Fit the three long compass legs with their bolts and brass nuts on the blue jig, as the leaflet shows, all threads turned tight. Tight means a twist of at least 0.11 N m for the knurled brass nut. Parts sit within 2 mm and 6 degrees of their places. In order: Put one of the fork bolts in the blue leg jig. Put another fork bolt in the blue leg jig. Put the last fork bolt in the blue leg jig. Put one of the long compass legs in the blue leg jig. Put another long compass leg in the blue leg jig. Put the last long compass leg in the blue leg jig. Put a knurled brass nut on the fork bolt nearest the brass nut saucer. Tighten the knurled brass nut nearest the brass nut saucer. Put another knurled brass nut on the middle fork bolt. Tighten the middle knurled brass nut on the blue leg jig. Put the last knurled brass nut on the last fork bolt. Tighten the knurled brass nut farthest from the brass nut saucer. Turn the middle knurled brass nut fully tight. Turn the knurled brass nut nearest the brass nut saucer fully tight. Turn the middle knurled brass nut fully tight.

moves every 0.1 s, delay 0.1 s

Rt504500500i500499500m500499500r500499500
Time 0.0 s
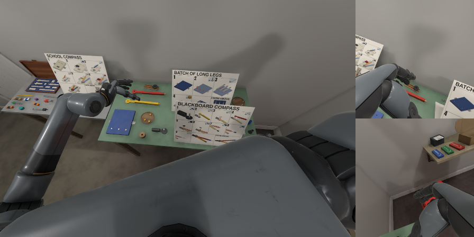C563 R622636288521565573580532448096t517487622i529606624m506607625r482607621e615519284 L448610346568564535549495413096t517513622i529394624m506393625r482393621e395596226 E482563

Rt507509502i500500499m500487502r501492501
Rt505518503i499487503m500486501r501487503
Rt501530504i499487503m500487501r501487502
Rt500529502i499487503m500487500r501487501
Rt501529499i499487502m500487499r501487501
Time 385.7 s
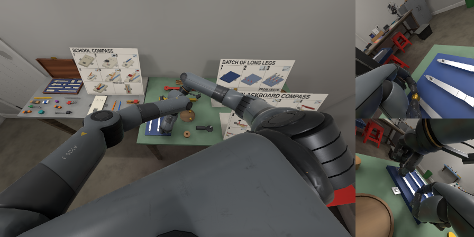C561 R496667358487599492416485448000t535577594i530610621m506540565r487538559e572593313 L486666321500600500546500589002t517468608i525443610m506455564r486458557e449577284 E476561

L500500500501513500500
hold
hold
Lt501495497i499506496
Lt501498499i500503498
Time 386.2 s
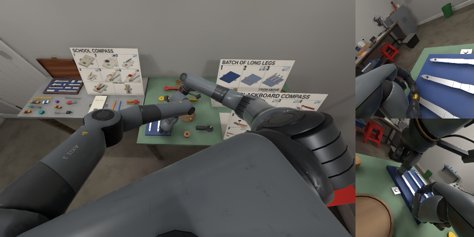C561 R496667358487599492416485448000t535577594i530610621m506540565r487538559e572593313 L486666321500600500559500580002t517468608i525443610m506455564r486458557e449576285 E476561

Ri500496501 Lt500501500i500499500
Lt500501500
Lt500502500i500498500
Lt500502500i500498500
Lt500504500i501495500m500500501
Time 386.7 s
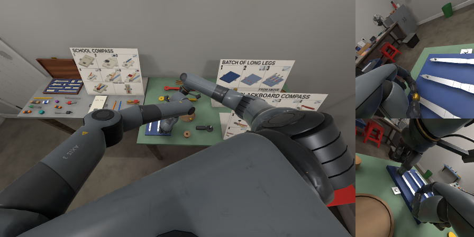C561 R496667358487599492416485448000t535577594i530610620m506540565r487538559e572593313 L486666321500600500559500581006t517471608i525441610m506455564r486458557e449576285 E476561

Lt500502500i500495500m500501505r500501505
Lt501500500m500500506r500502506
Lt500499500i500499499m500500506r500502507
Lt500499500m500500506r500501505
L500500500500490500500
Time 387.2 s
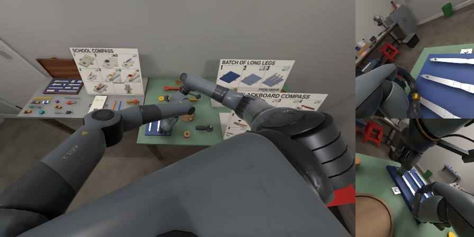C561 R496667358487599492416485448000t535577594i530610620m506540565r487538559e572593313 L486666321500600500559500581009t517472608i525436609m506456571r487460564e449576285 E476561

Ri500496502 L501499501500478500500m500500503r500500502
L501499502500464500500m500500502
L501499502500453500500e486504499
L500500502500448500500
L500500502500447500500
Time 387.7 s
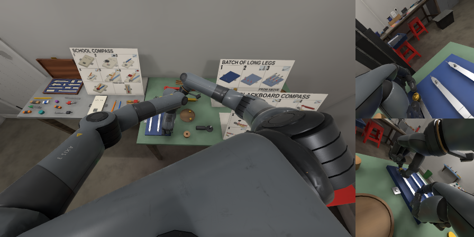C561 R496667358487599492416485448000t535577594i530610621m506540565r487538559e572593313 L487665322499600501494499600009t517471608i525436609m506456575r487460566e443578283 E476561

L500500502500447499500e456507489
L500500503500447499500
L499500503500447499500
L498500502500446499500e450508473
L498500502501446500500
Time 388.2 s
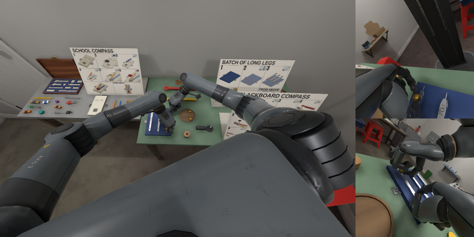C561 R496667358487599492416485448000t535577594i530610621m506540565r487538559e572593313 L487665324499600500413499549009t517471608i525436609m506456575r487460566e419583274 E476561

L498500502501447500500
Ri500496501 L498500500501449499500
L498500500501452499500
L499500499501454499500
L500500499502454499500e500539452
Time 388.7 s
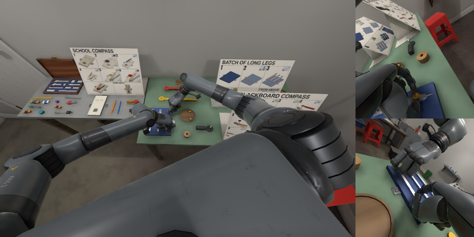C561 R496667358487599492416485448000t535577594i530610621m506540565r487538559e572593313 L485665325499600499406499467009t517471608i525436609m506456575r487460566e405585261 E476561

L500500499502456500500
L499501498501462500500
L499501499501471501500
L500501500501485501500
hold
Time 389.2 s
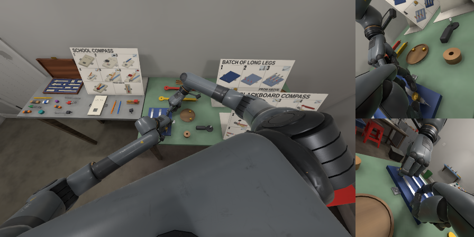C561 R496667358487599492416485448000t535577594i530610620m506540565r487538559e572593313 L485665324501600499448499415009t517471608i525436609m506456575r487460566e411605238 E476561

hold
L501500500501500500500
hold
hold
L500500500t500497500i500504500
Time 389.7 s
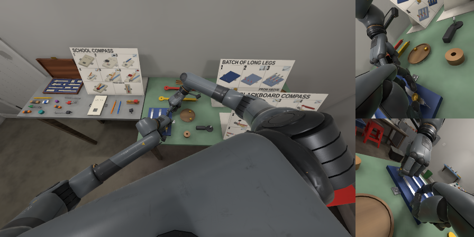C561 R496667358487599492416485448000t535577594i530610620m506540565r487538559e572593313 L485665324500600500448500415009t517471608i525436609m506456575r487460566e412605238 E476561

Lt500496500i499505500
Lt500496500
Lt500502500i499505500
Li499505500
Lt501500499i500501499
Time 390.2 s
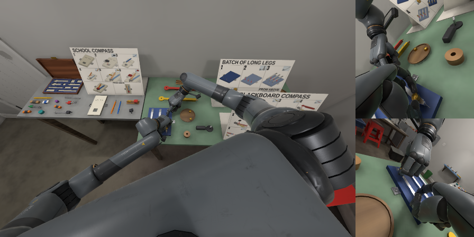C561 R496667358487599492416485448000t535577594i530610620m506540565r487538559e572593313 L485665324500600500448500415005t517471608i525443609m506456575r487460566e412605237 E476561

Lt501496498i500502498m500500498r500500499
Lt501494498i500502498m500500497r500500497
L500500500500502500500t500496499m500500497
L500500500500509500500m500500497r500500497
Ri500497502 L501500500500517500500m500500497r500500497
